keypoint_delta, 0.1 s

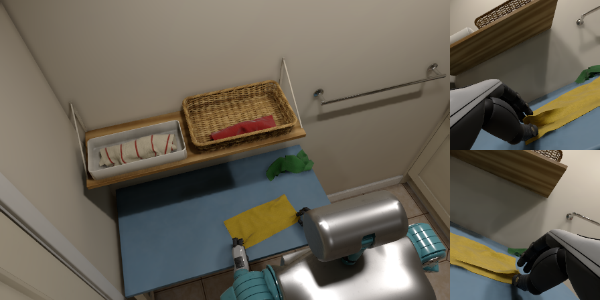R 281 1358 670, -50 68 54, -10 -66 74, 14, tips 15 32 125, 21 62 125, 4 61 126. L 23 1358 551, 8 68 73, 35 66 -66, 15, tips 15 -32 125, 21 -62 126, 4 -62 126. Base. Camera 1386, -3 79 61, 100 3 0

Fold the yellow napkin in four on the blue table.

R507499501500503496500497503t500499500i500499500m500501500 L494500496498497503501503497t500499500i500501500m500501500 B500500500
